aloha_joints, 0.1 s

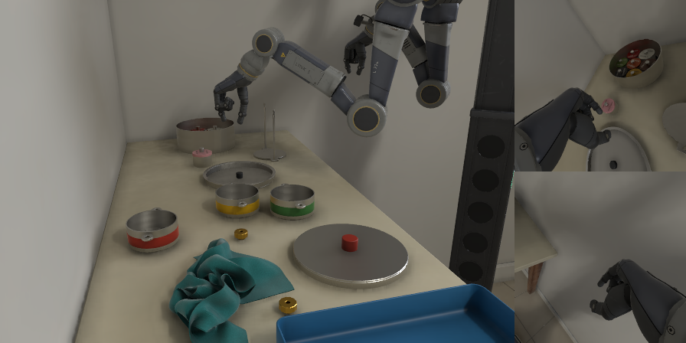R joints 42 5 -42 141 -13 -108 17, 354 -251 223, 4 -2 -100, 91 -42 4, 17, tips 15 25 124, 15 70 126, 6 43 74, -10 40 66, -21 39 59. L joints 12 16 1 105 4 -82 -6, 509 279 146, 4 0 -100, -99 -11 -4, 21, tips 15 -22 125, 15 -72 125, 6 -43 74, -10 -40 66, -22 -39 59. Torso joints 710. Base. Camera -169 1228 404, 50 -80 -34, -85 -53 -3
[0.212, 0.288, 0.019, 1.826, 0.075, -1.429, -0.105, 0.22, 0.015, -0.022, 0.125, 0.015, -0.072, 0.125, 0.006, -0.043, 0.074, -0.010, -0.040, 0.066, -0.022, -0.039, 0.059, 0.737, 0.081, -0.734, 2.465, -0.235, -1.885, 0.300, 0.17, 0.015, 0.025, 0.124, 0.015, 0.070, 0.126, 0.006, 0.043, 0.074, -0.010, 0.040, 0.066, -0.021, 0.039, 0.059, 0.710, 0.000, 0.000, 0.000]

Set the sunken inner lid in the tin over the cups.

[0.282, 0.198, 0.074, 1.916, 0.082, -1.439, -0.134, 0.21, 0.015, -0.021, 0.125, 0.015, -0.072, 0.125, 0.006, -0.043, 0.074, -0.010, -0.040, 0.066, -0.021, -0.039, 0.059, 0.737, 0.081, -0.734, 2.465, -0.235, -1.885, 0.300, 0.17, 0.015, 0.025, 0.124, 0.015, 0.069, 0.126, 0.006, 0.043, 0.074, -0.010, 0.040, 0.065, -0.021, 0.039, 0.059, 0.710, 0.000, 0.000, 0.000]
